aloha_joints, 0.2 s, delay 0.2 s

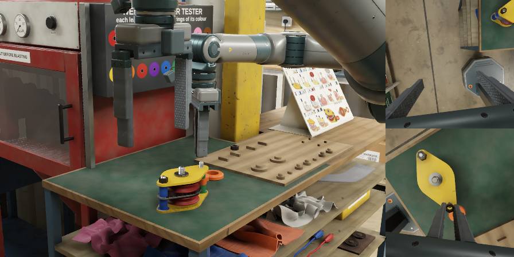R joints 89 12 -87 93 -92 93 -149, 588 26 119, 1 -1 -100, 76 -65 1, 18. L joints -10 116 23 126 118 -85 42, 408 418 282, 0 0 -100, 0 -100 0, 128. Torso joints 734. Base. Camera -68 985 474, 56 -79 -25, -81 -58 2
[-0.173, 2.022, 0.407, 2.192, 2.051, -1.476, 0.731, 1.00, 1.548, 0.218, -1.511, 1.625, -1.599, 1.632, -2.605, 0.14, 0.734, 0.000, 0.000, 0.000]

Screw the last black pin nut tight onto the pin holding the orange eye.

[-0.172, 2.022, 0.407, 2.192, 2.051, -1.476, 0.731, 1.00, 1.548, 0.224, -1.510, 1.634, -1.598, 1.633, -2.602, 0.07, 0.734, 0.000, 0.000, 0.000]
